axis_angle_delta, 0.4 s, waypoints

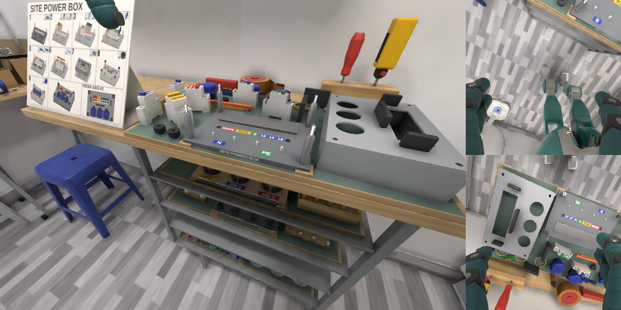R 493 -187 281, 1 0 -100, 0 100 0, 126, tips 0 -75 146, 12 74 147, -12 74 147. L 358 166 228, 0 0 -100, 0 -100 0, 126, tips 0 75 145, 12 -74 147, -12 -74 147. Base. Head 0 37. Camera 191 -2 216, 80 0 -60, 0 -100 0

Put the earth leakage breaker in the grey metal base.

right position: 0.4 0.2 -0.1; rotation: -0.46 0.89 0.03 0.3
left position: 0.4 0.3 -0.1; rotation: -0.38 0.93 -0.06 0.3
base: 6.2 4.2 -7.8
head: 0.0 -0.1
